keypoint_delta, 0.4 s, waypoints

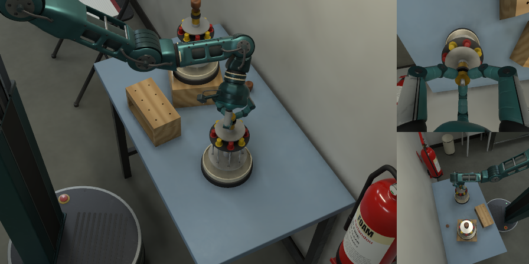R 110 1260 1037, 0 100 1, 26 -1 97, 21, tips 0 -19 135, 16 9 135, -16 9 135. Base. Camera 1503, 1 79 62, 100 -1 0

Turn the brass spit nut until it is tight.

R501499500487500511510500490t500499500i501500500m499500500 B500500500
